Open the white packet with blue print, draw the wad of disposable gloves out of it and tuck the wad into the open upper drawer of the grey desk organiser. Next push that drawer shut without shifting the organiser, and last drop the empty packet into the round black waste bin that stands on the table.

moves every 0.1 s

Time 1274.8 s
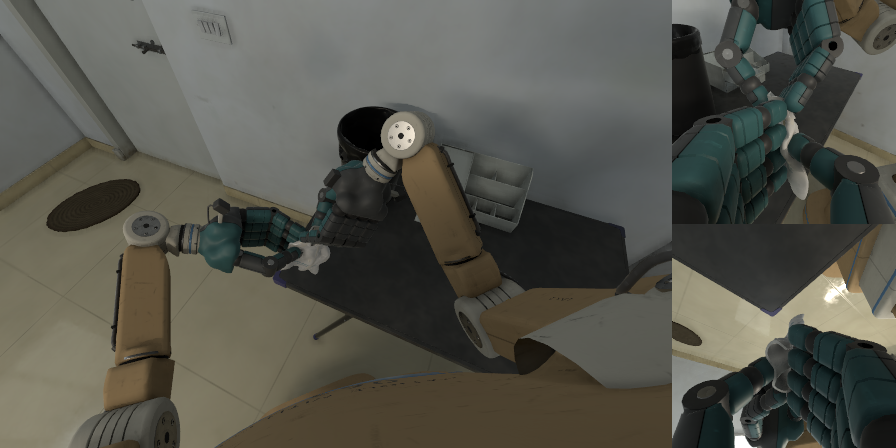C554 R494630342446583484528499404011t500478680i543515684m514515684r486515684l457515684e565616290 L474637336593535513516493402000t500517680i543493684m514493684r486493684l457493684e434616248

Rt500505500i500495500m500495500r500495500l500495500
Rt500505500i500495500m500495500r500495500l500495500
Rt500505500i500494500m500494500r500494500l500500499 L500499498501500500500
Rt500505500i500494499m500494499r500494499l500501499
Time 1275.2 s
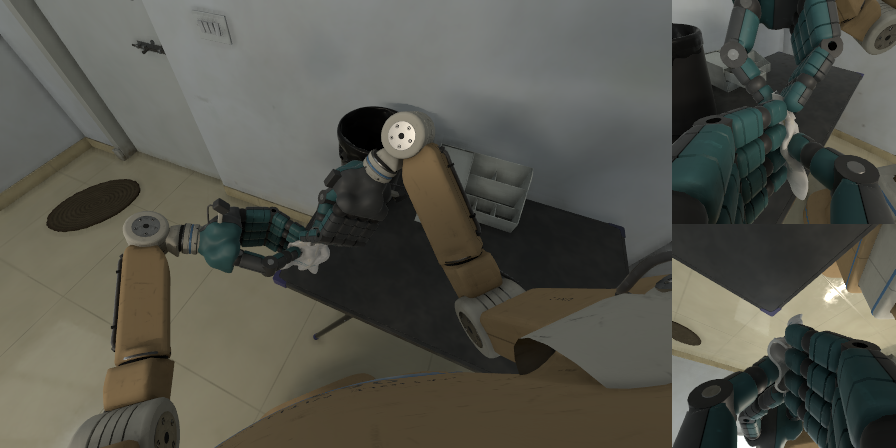C554 R495630342446583484528500404003t500483680i543511684m514511684r486511684l457511684e565616290 L474637337593535513517493402000t500517680i543493684m514493684r486493684l457493684e434616248

Rt500505500i500493499m500493499r500493499
Rt500505500
Rt500505500
Rt500505500i500493499m500493499r500493499
Rt500506500l500503499
Rt500510495i500494497m500494497r500494497l500494497
Rt500520489i500489495m500488495r500488495l500489495
